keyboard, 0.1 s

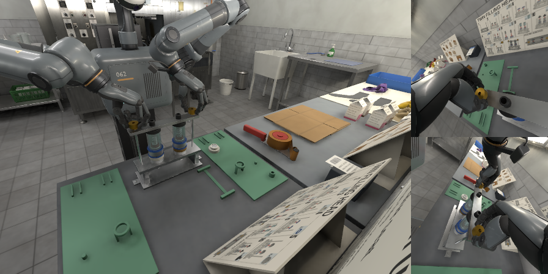R -213 285 504, 0 100 -1, 96 0 27, 23, tips 16 26 124, 25 66 125, 6 66 125, -13 40 66. L -38 285 621, 0 100 1, -98 0 20, 24, tips 17 -25 124, 25 -67 125, 6 -65 125, -13 -40 67. Base. Camera 527, 2 55 84, 100 -4 0

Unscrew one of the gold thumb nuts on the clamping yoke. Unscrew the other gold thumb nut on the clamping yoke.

R> q2 x13 thumb 1 4 -1 index 0 -2 0 middle 0 -2 1 ring 0 0 -1 L> q3 x11 thumb 0 -5 -2 index 0 3 -1 middle 0 2 -1 ring 0 0 -2
